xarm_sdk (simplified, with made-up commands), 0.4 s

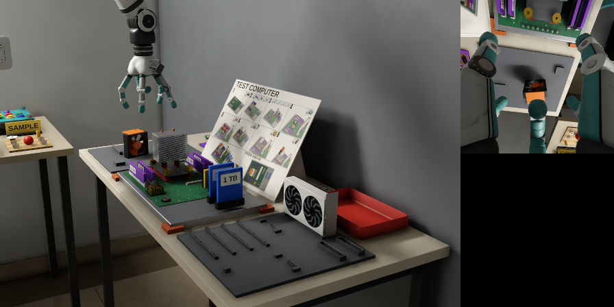R 590 19 208, 0 -1 -100, -59 81 -1, 101, tips 0 -94 145, 88 -29 145, 36 49 147, 13 -17 93, -58 -19 146. Base. Camera -214 -1485 555, 58 76 -29, 80 -60 0
arm.set_servo_cartesian([589.8, 19.0, 207.8, -179.7, -0.1, -144.0])
arm.set_gripper_position(545)
arm.move_thumb(0.0, -94.5, 145.4)
arm.move_index(87.9, -28.5, 145.4)
arm.move_middle(35.7, 49.0, 147.0)
arm.move_ring(12.7, -16.7, 93.1)
arm.move_little(-58.1, -19.3, 146.4)
base.move(0.0, 0.0, 0.0)

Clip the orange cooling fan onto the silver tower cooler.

arm.set_servo_cartesian([598.0, 95.1, 148.1, -179.9, 0.0, -139.5])
arm.move_index(88.1, -28.2, 145.9)
arm.move_middle(35.9, 49.1, 147.0)
arm.move_ring(12.4, -16.5, 93.3)
arm.move_little(-58.2, -19.4, 146.3)
